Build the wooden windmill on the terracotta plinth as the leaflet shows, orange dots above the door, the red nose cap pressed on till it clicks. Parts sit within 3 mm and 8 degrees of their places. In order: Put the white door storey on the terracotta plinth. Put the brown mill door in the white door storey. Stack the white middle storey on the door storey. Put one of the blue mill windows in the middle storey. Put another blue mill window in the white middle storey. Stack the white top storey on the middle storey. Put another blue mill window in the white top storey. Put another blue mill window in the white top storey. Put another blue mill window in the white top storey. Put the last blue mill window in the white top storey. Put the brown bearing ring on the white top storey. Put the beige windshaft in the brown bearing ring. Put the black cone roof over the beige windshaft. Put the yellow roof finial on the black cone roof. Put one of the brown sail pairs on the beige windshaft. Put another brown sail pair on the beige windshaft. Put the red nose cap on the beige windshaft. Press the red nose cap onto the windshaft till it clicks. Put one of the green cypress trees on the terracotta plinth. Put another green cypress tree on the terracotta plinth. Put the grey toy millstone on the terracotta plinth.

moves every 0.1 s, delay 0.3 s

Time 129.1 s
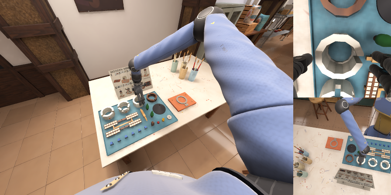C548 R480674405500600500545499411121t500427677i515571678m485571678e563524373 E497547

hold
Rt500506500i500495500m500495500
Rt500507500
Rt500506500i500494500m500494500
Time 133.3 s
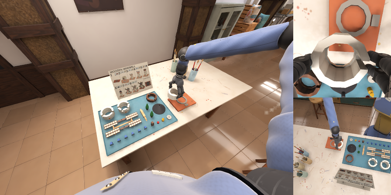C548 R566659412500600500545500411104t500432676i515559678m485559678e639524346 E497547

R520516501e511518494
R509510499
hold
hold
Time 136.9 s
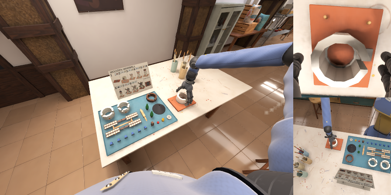C548 R588675415500600500545500411152t500408677i515590678m485590678e649537339 E497547

R494479494t500513500i500488500m500488500
R490480491t500512500i500489499m500489499
R485480487t500509500i500490499m500490499e499490499
R481481484t500507500i500489500m500489500
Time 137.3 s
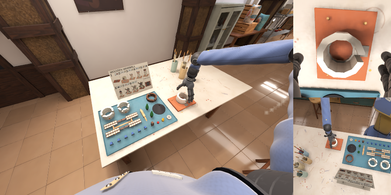C548 R588666415499600500545501411152t500409677i515589679m485589679e651533338 E497547

R479481483t500507500i500488500m500488500
R479483482t500506500i500488500m500488500
R478483481t500506500i500488500m500488500
R478484481t500507500i500488500m500488500
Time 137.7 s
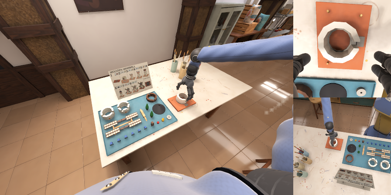C548 R582658410500600501545501411128t500424677i515574678m485574678e651528336 E497547

R478484481t500508500i500488500m500488500
R477484481t500508500i500488500m500488500e494492503
R477485480t500509500i500488496m500488496e495491502
R477485480t500509500i500488491m500488491
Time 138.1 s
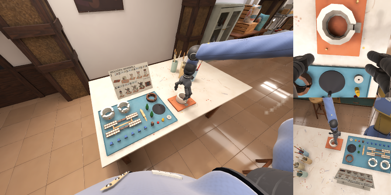C548 R573652402500600501545501411106t500431677i515559678m485559678e651525336 E497547

R478485480t500510500i500487485m500487485
R478486481t500509500i500488486m500488486
R477486481t500511495i500489490m500489490
R477486480t500512490i500490496m500490496
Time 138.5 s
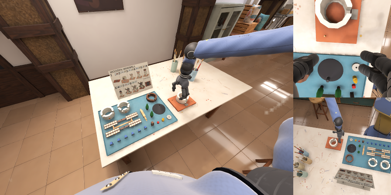C548 R564645394500600501545501411080t500442677i515544674m485544674e649521337 E497547

R477486480t500512485i500491499m500491499
R476487480t500512486i500495500m500495500e491492505
R476488480t500510491i500495500m500495500e490491506
R477488480t500508496i500496500m500496500e490493506
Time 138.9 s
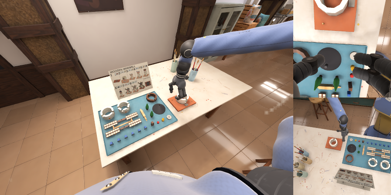C548 R554640386500600501545500411052t500455673i515530660m485530660e646518339 E497547

R477488480t500506499
R476488479t500505500
R476488480t500507500e484481505
R476489479t500503499i500499499m500499499e480474504
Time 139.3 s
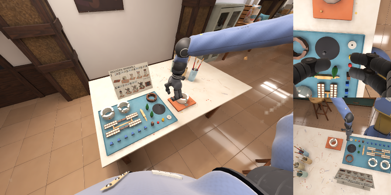C548 R545635377500600500545500411032t500469659i515523660m485523660e641514341 E497547

R475490479t500503500i500499500m500499500e482482505
R475492479t500501499i500498499m500498499
R476493479t500503499i500497499m500497499
R477495479t500502500i500501500m500501500
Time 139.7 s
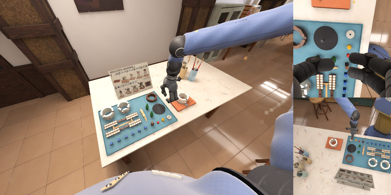C548 R535630369500600500545500411023t500475659i515521660m485521660e633506344 E497547

R476497479
R476501480i500502501m500502501
R478505481e481501511
R481511483
